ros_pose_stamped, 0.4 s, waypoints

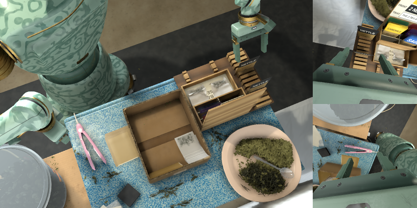R 394 -252 214, -6 0 -100, -100 -8 6, 72. L 635 384 145, 48 -22 -85, -41 -91 0, 89. Base. Camera 795 -219 1147, -25 23 -94, 72 69 -2
right_pose: {position: {x: 0.3936, y: -0.2517, z: 0.2137}, orientation: {x: 0.733, y: -0.679, z: -0.021, w: 0.018}}
right_gripper: {position: 0.0724}
left_pose: {position: {x: 0.6354, y: 0.3840, z: 0.1451}, orientation: {x: 0.941, y: -0.200, z: 0.265, w: 0.058}}
left_gripper: {position: 0.0885}
base: {forward: 0.0000, left: 0.0000, turn_left: 0.000}

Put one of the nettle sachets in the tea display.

right_pose: {position: {x: 0.3935, y: -0.2518, z: 0.2138}, orientation: {x: 0.733, y: -0.679, z: -0.021, w: 0.019}}
left_pose: {position: {x: 0.6413, y: 0.3827, z: 0.1188}, orientation: {x: 0.941, y: -0.200, z: 0.265, w: 0.058}}
